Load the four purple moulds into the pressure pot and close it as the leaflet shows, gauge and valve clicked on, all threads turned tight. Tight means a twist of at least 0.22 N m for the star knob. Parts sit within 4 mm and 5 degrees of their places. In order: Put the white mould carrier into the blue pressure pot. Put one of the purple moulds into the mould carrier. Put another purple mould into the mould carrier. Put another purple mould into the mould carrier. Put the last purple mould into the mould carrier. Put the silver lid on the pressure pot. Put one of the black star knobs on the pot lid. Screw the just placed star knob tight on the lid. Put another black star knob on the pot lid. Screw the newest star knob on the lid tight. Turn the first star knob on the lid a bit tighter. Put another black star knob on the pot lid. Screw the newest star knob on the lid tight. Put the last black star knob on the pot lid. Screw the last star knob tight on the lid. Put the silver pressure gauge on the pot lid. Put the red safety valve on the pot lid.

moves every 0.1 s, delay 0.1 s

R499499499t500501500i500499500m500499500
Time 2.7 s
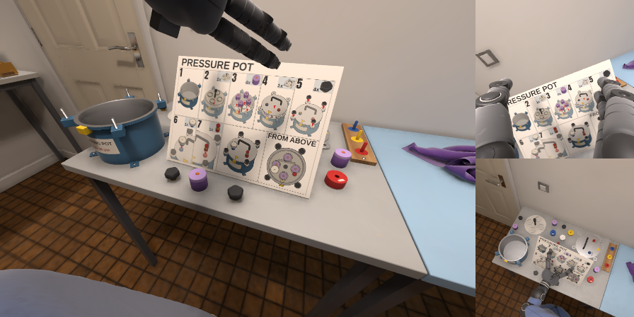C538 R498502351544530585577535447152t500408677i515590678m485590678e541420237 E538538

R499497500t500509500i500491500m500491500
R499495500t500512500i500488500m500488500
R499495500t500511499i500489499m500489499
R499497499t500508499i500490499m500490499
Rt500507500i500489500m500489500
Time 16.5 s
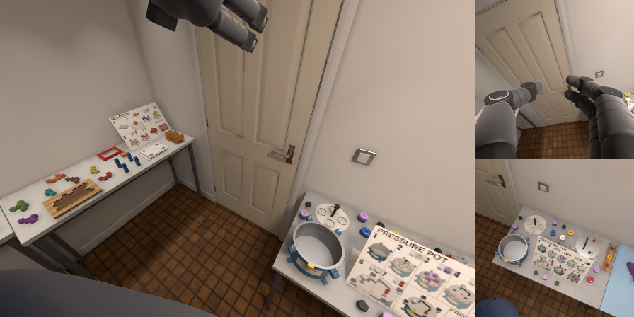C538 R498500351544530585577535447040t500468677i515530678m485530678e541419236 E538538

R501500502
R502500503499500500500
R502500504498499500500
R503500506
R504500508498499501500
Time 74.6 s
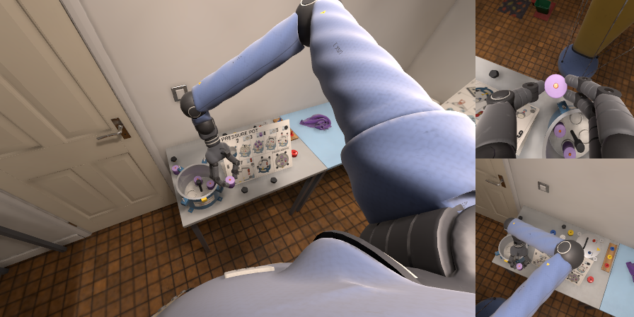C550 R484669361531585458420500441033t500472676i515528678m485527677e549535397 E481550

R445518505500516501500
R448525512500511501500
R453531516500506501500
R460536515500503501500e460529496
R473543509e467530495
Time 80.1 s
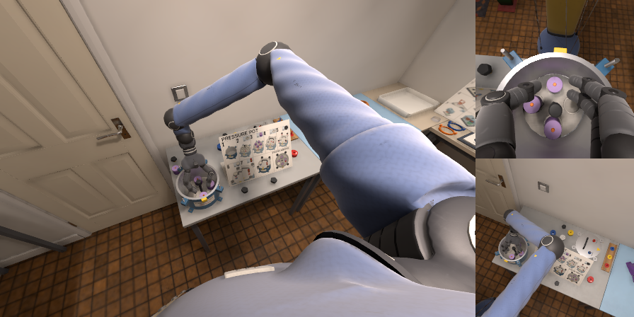C550 R452690371520586453409499459050t500463676i515536678m485536678e527555396 E481550

R480469540499507499500m500504500e480477497
R476478548499517499500e486485498
R475484551500527500500e501501500
R474492550499534500500e513521504
R471498548499537500500e514530503
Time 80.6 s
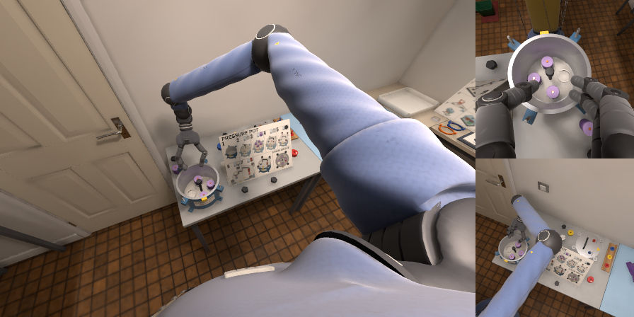C550 R442679393506585448401500487058t500459676i515539678m485539678e525550395 E481550

R466510540499537500500e513541500
R461515536500538500500e513544499
R459525529500538501500e514550498
R460532522500537501500e515554495
R465536515501530501500e507554492
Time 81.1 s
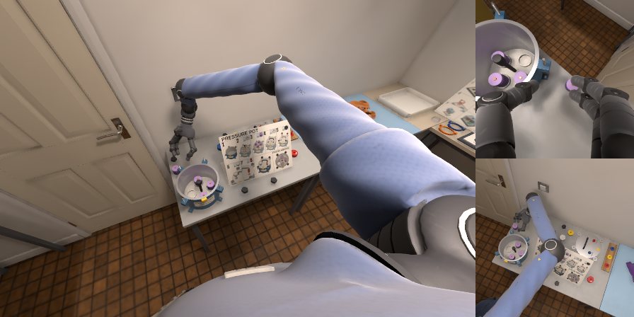C550 R421687413473584453414501551058t500459676i515539678m485539678e530568395 E481550

R470537509501521501500
R479531502501512502500
R487523498
R495512497
hold
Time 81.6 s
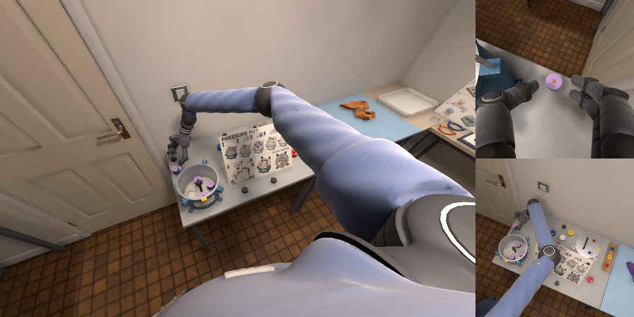C550 R409703416461584461430501572058t500459676i515539678m485539678e529588391 E481550

R500500498
hold
hold
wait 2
R499499498
hold
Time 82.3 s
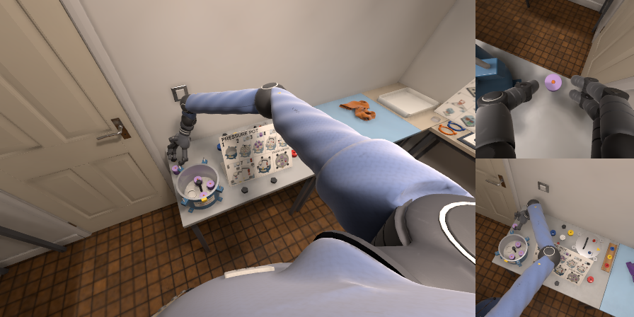C550 R409703416461584462431500572058t500459676i515539678m485539678e529588391 E481550

hold
hold
R500506496
R499515494
R496525492
R494528492
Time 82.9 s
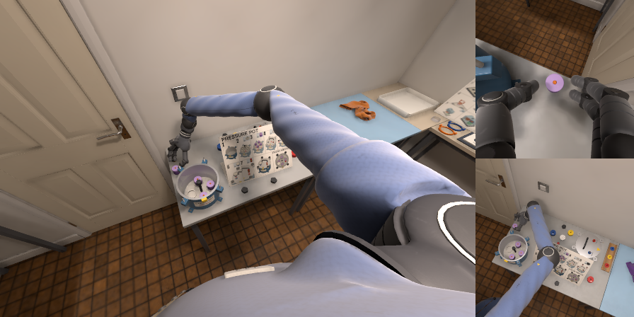C550 R409708415461584462430500572058t500459676i515539678m485539678e528591391 E481550

R494524492
R495516494
R498507497
hold
hold
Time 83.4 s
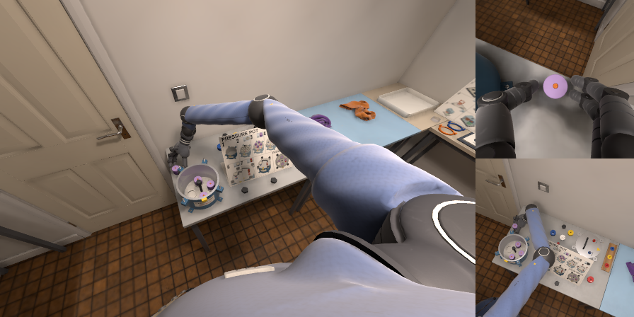C550 R407718413461584462430500572058t500459676i515539678m485539678e524597388 E481550

hold
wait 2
Rt500508501i500492501m500491500
Rt500511501i500488501m500488500
Rt500512500i500488500m500488500
Rt500505499i500496499m500496499
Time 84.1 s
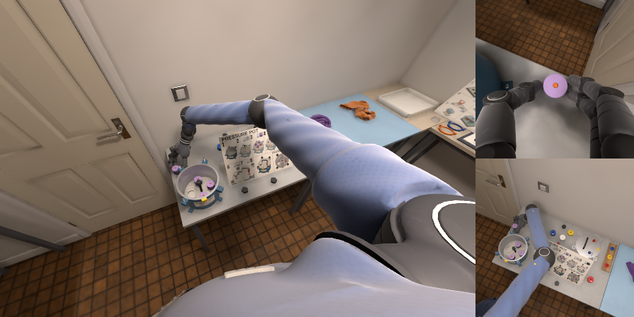C550 R407718413461584462431500572041t500467677i515531679m485531678e524597388 E481550

Rt500513496i500490497m500490497
Rt500522492i500483494m500483494
Rt500525491i500481494m500481494
Ri500480494m500480494
Rt500522492i500481494m500481494
Rt500520493i500483495m500483495
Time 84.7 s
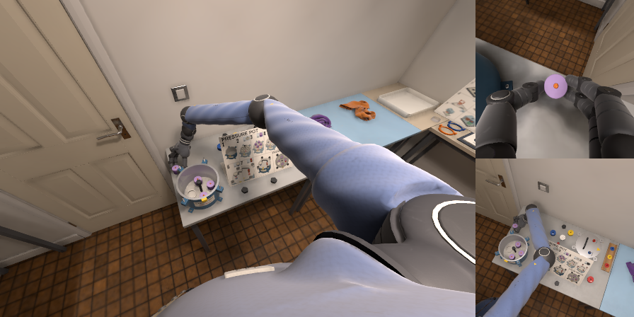C550 R407718413461584462431500572032t500472676i515527678m485527677e524597388 E481550

Rt500519493i500484495m500484495
Rt500518494i500485496m500485496
Ri500486496
Rt500517494m500486496
R500498499
Rt500516495i500487496
hold
Rm500487496
R500497498t500515495
R500491499e497493502
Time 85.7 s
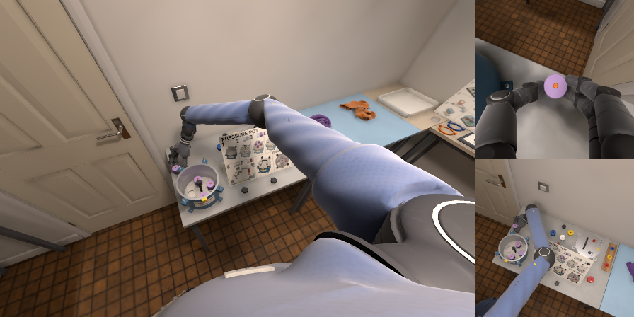C550 R407717413461584462431500572033t500472676i515527678m485527678e524597388 E481550

R500482500
R499470504
R499460507500501500500
R501453501500502499500
R503451492500503499500
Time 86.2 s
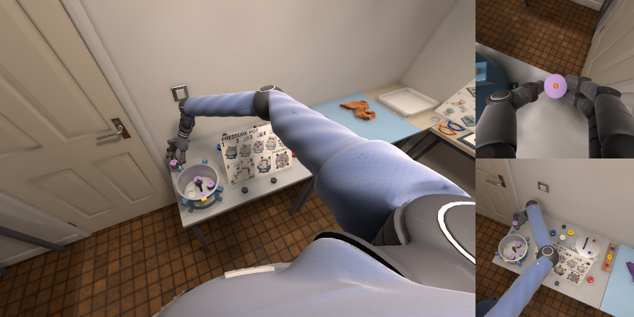C550 R407701415460584463432500573033t500472676i515527678m485527678e530588391 E481550

R505450480501503500500e529481510
R507451472501504500500e533483509
R508454465500504500500e533487506
R509462459499504500500e532494503
R513471455499504500500e533499501
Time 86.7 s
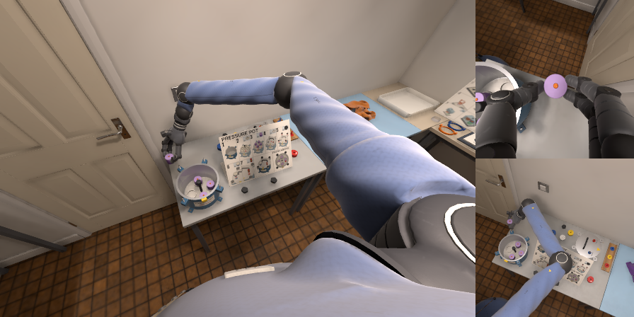C550 R411678401458585468438499578033t500472676i515527678m485527678e549580395 E481550

R519482453500504499500e535504499
R528495455500504499500e538508497
R536507459499504500500e543514494
R541516467499503500500e547517491
R542523474499502500500e543517490
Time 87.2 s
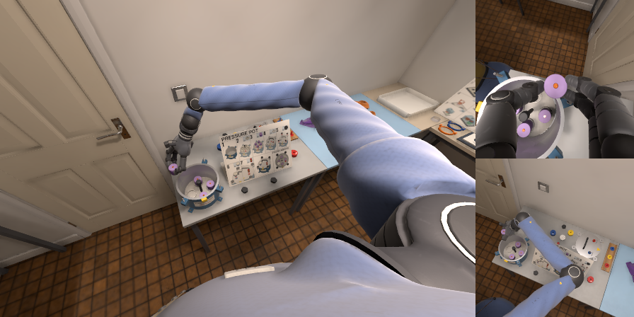C550 R427677380456586472444498583033t500472676i515527678m485527678e571584393 E481550

R536531480
R527537485
R513545489
R501548493e497525493
R495545495e491523494
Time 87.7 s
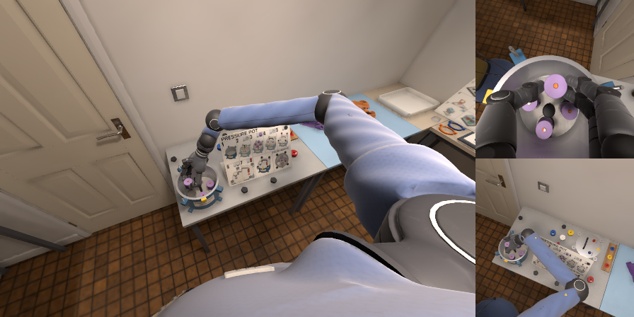C550 R438695373456585472445499583033t500472676i515527678m485527678e581593389 E481550

R496536497e493518495
R498525498
R499515498
R500507499
hold
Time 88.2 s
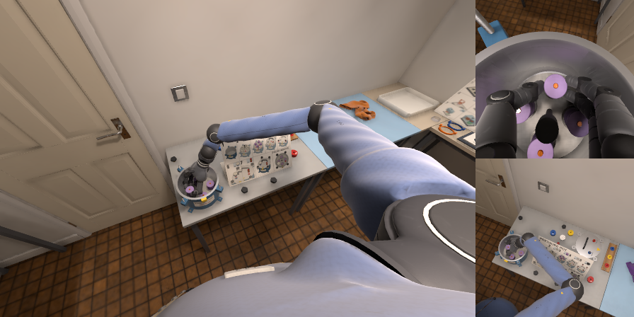C550 R437710372456585471444499583033t500472676i515527678m485527678e578602387 E481550

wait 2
R499499499
R498501498
R498503498
R499504498
R500504499
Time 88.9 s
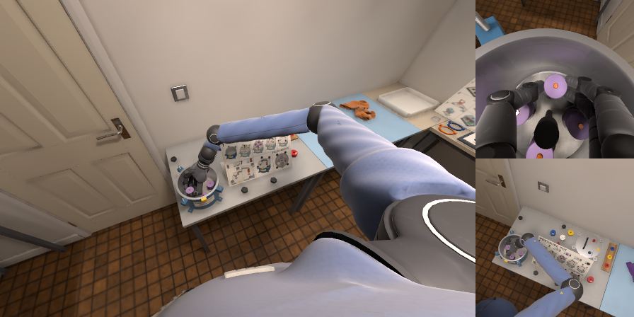C550 R436712372456585472444499583033t500472676i515527678m485527678e577603386 E481550

R500504499
R499504499
R499504499
R500498499
R500498499
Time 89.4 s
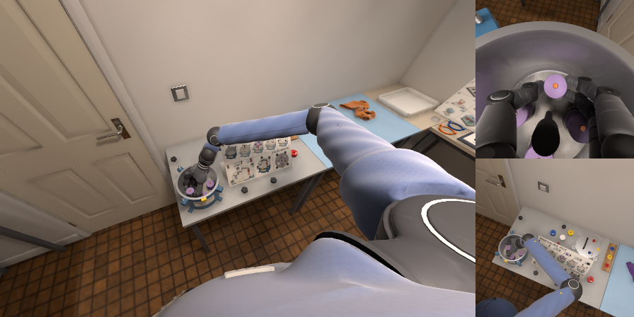C550 R436714372456585471444499583033t500472676i515527678m485527677e577604386 E481550

hold
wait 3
R499499499t500510497i500492498m500491498
Rt500502500i500498500m500498500
Rt500499500i500501500m500501500
Rt500498500i500502500m500502500
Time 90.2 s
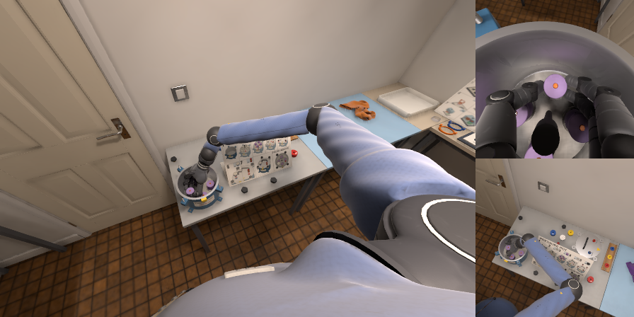C550 R436713372456585472444499583037t500469676i515529678m485528678e577604386 E481550

Rt500497500i500503500m500503500
Ri500503500m500503500
Rt500498500m500503500
hold
Rt500499500i500501500m500502500
Rt500499500i500501500
Ri500501500
Ri500501500
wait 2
R500491499
R501481499
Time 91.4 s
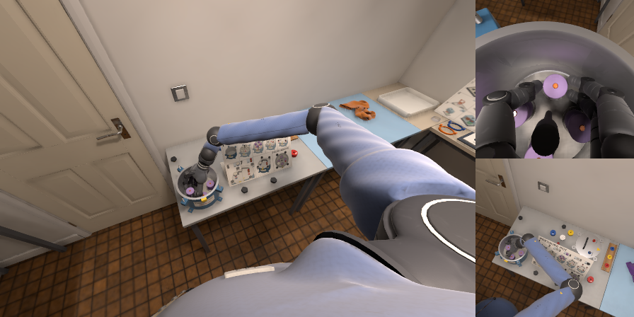C550 R436713372456585472444499583045t500466676i515533678m485533678e577604386 E481550

R502467500
R504457502e510478506
R506451506e511473507
R508452513t500496500i500504500m500504500e511471507
R511459526500500499500t500487500i500513500m500513500e510472506
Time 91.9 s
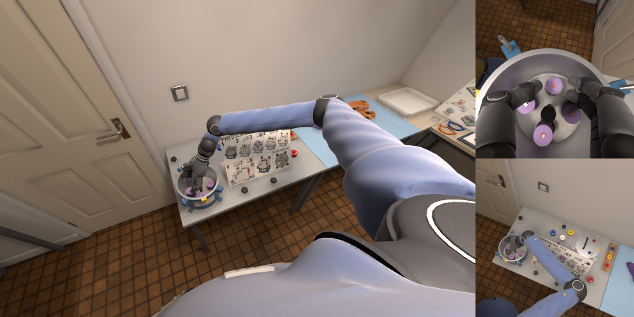C550 R439694374456585472445499583045t500465676i515533678m485533678e583592389 E481550

R512467539t500480500i500520500m500520500e509474505
R514476548501500497500t500475500i500525500m500525500
R514483551503501495500t500475500i500526500m500526500
R513488552505501492500
R513494552506502490500e478476510
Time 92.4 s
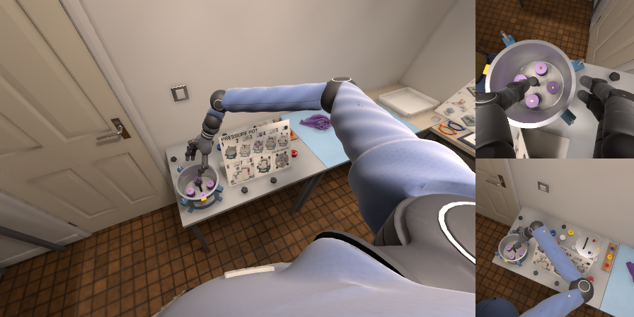C550 R446680397460588475446499584107t500434677i515564679m485564679e583580392 E481550

R513501552507503488500e473476510
R513507552508503487500
R514513551509503486500
R516517549509503485500
R521518546509503485500
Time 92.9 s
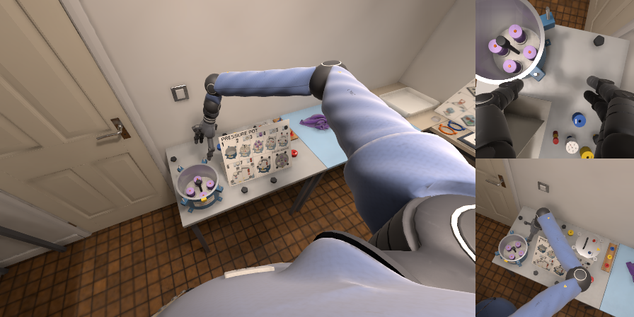C550 R454684426478597488449500586118t500429677i515570678m485570678e568571396 E481550

R526516545510503485500e468491504
R532512542509503485500e474491502
R537507538509503485500e478492502
R541504536509503485500e482493501
R542502534509502485500e482493501
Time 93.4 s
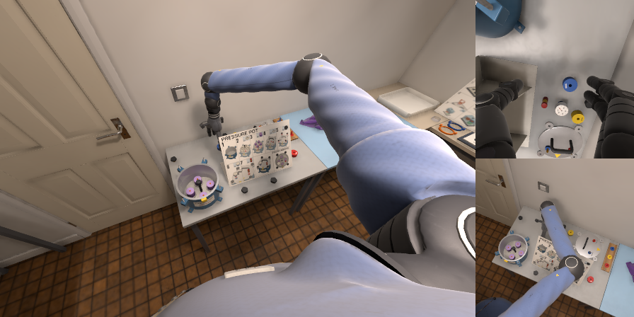C550 R470691447501600500453500589118t500429677i515570678m485570678e559567397 E481550

R543501533508502485500e476486502
R544501533508503485500e476487501
R544501533508503485500e476495500
R545502532507503485500e476505499
R544503532507502485500e473511499
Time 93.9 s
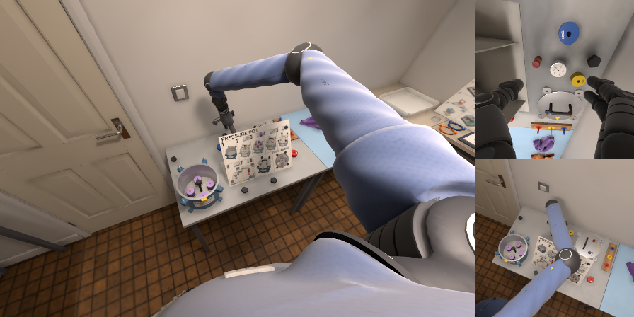C550 R493692465526596512458500591118t500429677i515570678m485570678e551561398 E481550

R544505533507502485500e472516497
R545507533506502487500e474521497
R544508532505502490500e482525496
R541511529504501493500e489528495
R537513524503500495500
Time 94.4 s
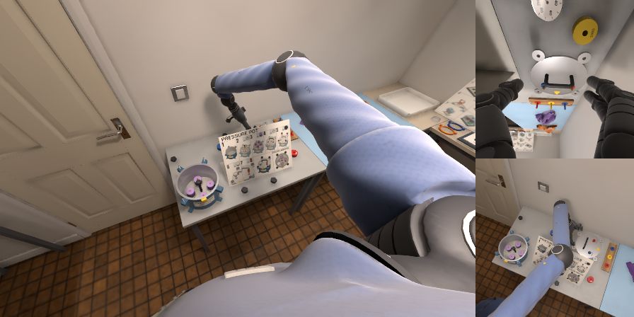C550 R519696485547586519462501593118t500429677i515570678m485570678e541569396 E481550

R527513517
R516513509502499498500
R506507503
hold
R500498498
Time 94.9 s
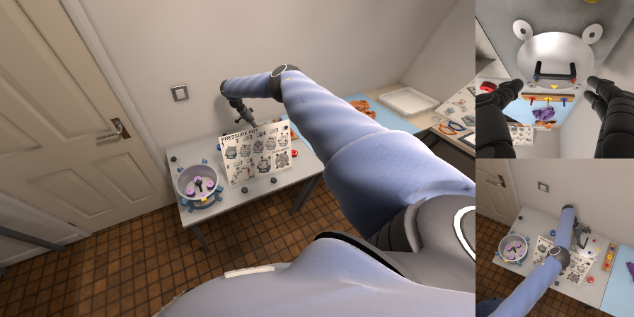C550 R529702492550584520462501592118t500429677i515570678m485570678e539575395 E481550

hold
R501500498
R501506499
R503515499
R506523499500499500500
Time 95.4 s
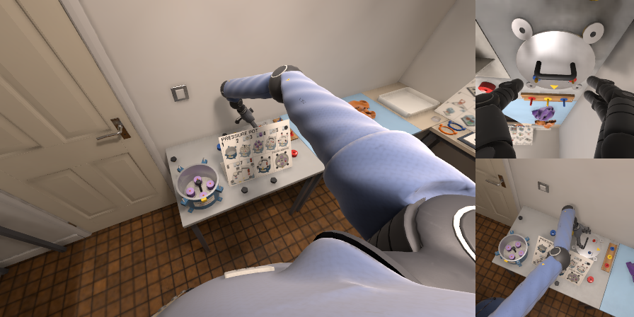C550 R530704492550584521462500592118t500429677i515570678m485570678e539578395 E481550

R508528500500498500500
R508524501
R506515500
R503505499
hold
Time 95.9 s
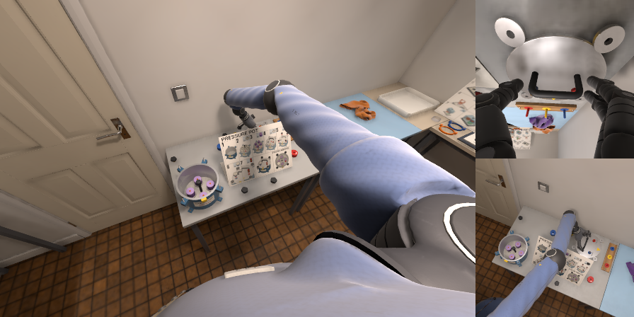C550 R533716493550584521460501592118t500429677i515570678m485570678e536587392 E481550

R500498498
hold
hold
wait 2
R500497497
R500497496
